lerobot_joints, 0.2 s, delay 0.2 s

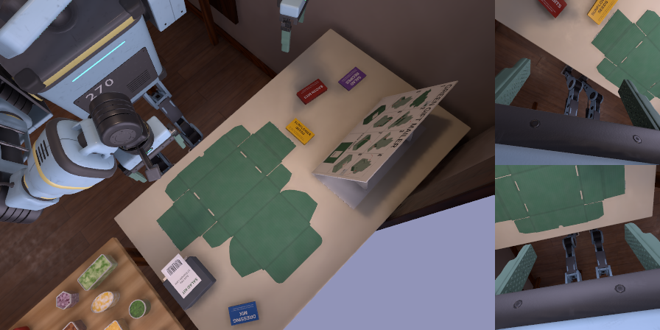R joints 120 16 -72 87 -79 111 -106, 464 -52 414, 0 0 -100, 0 -100 0, 110. L joints 7 118 17 103 121 -83 43, 412 448 378, 6 -9 -99, 40 -91 11, 110. Torso joints 469. Base. Camera 808 -20 1049, -28 16 -95, 68 73 -9
{"right_j1.pos": 119.9, "right_j2.pos": 16.3, "right_j3.pos": -72.2, "right_j4.pos": 86.7, "right_j5.pos": -79.1, "right_j6.pos": 111.2, "right_j7.pos": -105.7, "right_grip.pos": 100, "left_j1.pos": 6.9, "left_j2.pos": 118.1, "left_j3.pos": 16.7, "left_j4.pos": 102.7, "left_j5.pos": 121.3, "left_j6.pos": -82.6, "left_j7.pos": 42.6, "left_grip.pos": 100, "t1.pos": 469.5, "forward.pos": 0.0, "left.pos": 0.0, "turn_left.pos": 0.0}

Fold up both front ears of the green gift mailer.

{"right_j1.pos": 120.1, "right_j2.pos": 16.3, "right_j3.pos": -72.1, "right_j4.pos": 86.7, "right_j5.pos": -79.1, "right_j6.pos": 111.3, "right_j7.pos": -105.7, "right_grip.pos": 100, "left_j1.pos": 20.9, "left_j2.pos": 105.1, "left_j3.pos": 3.0, "left_j4.pos": 106.9, "left_j5.pos": 116.5, "left_j6.pos": -82.8, "left_j7.pos": 54.6, "left_grip.pos": 100, "t1.pos": 469.1, "forward.pos": 0.0, "left.pos": 0.0, "turn_left.pos": 0.0}
